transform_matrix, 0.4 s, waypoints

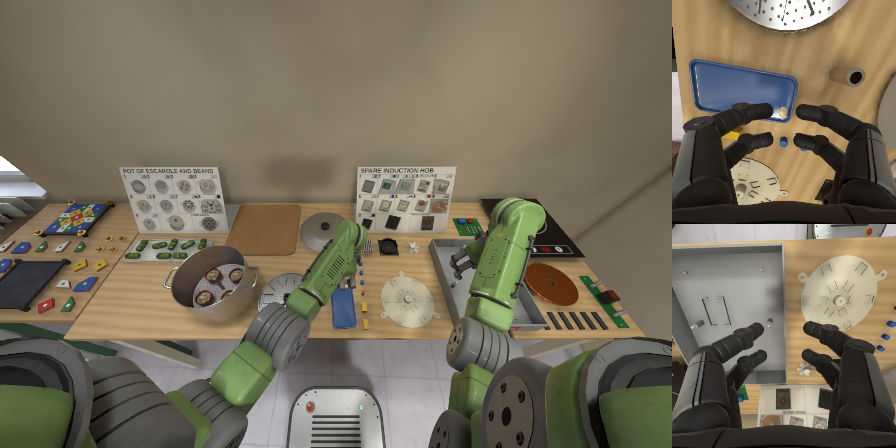R 455 -413 202, 0 0 -100, 0 100 0, 43, tips 18 -30 146, 18 30 146, -18 30 146, -18 -30 146. L 493 -24 78, -2 8 -100, 98 22 0, 22, tips 18 19 131, 18 -19 131, -18 -19 131, -18 19 131. Base. Head 0 49. Camera 112 -3 831, 65 0 -76, 0 -100 0
right matrix: -1.000 0.000 0.001 0.455 0.000 1.000 0.001 -0.413 -0.001 0.001 -1.000 0.202; gripper: 0.043; thumb: 0.018 -0.030 0.146; index: 0.018 0.030 0.146; middle: -0.018 0.030 0.146; ring: -0.018 -0.030 0.146
left matrix: -0.216 0.976 -0.020 0.493 0.973 0.217 0.076 -0.024 0.078 -0.003 -0.997 0.078; gripper: 0.022; thumb: 0.018 0.019 0.131; index: 0.018 -0.019 0.131; middle: -0.018 -0.019 0.131; ring: -0.018 0.019 0.131
base: 0.000 0.000 0.000
head: 0.001 0.861

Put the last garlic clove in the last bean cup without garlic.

right matrix: -1.000 0.000 0.000 0.455 0.000 1.000 0.000 -0.412 0.000 0.000 -1.000 0.202; gripper: 0.044
left matrix: -0.267 0.963 -0.022 0.484 0.961 0.268 0.066 -0.025 0.070 -0.004 -0.998 0.008
head: -0.002 0.861
